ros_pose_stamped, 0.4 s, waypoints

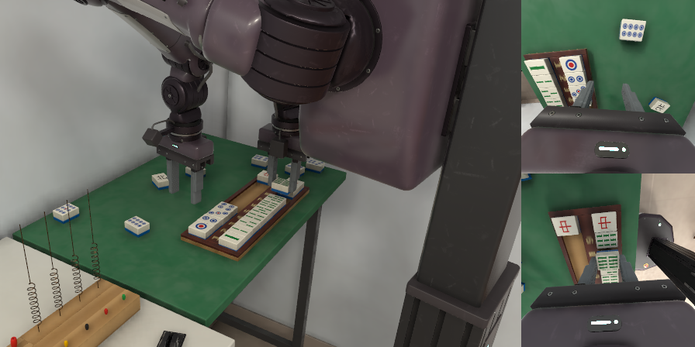R 323 -150 54, 0 0 -100, -99 -17 0, 39. L 428 39 64, 0 0 -100, 100 0 0, 52. Base. Camera -237 686 568, 53 -72 -44, -78 -62 6
right_pose: {position: {x: 0.3226, y: -0.1497, z: 0.0544}, orientation: {x: -0.765, y: 0.644, z: 0.000, w: 0.000}}
right_gripper: {position: 0.0388}
left_pose: {position: {x: 0.4276, y: 0.0390, z: 0.0644}, orientation: {x: -0.708, y: -0.707, z: 0.001, w: 0.001}}
left_gripper: {position: 0.0518}
base: {forward: 0.0000, left: 0.0000, turn_left: 0.000}

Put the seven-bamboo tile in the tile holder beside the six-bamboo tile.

right_pose: {position: {x: 0.3224, y: -0.1495, z: 0.0441}, orientation: {x: -0.765, y: 0.644, z: 0.000, w: 0.000}}
right_gripper: {position: 0.0298}
left_pose: {position: {x: 0.4277, y: 0.0389, z: 0.0644}, orientation: {x: -0.708, y: -0.707, z: 0.001, w: 0.001}}
base: {forward: -0.0002, left: 0.0000, turn_left: 0.000}
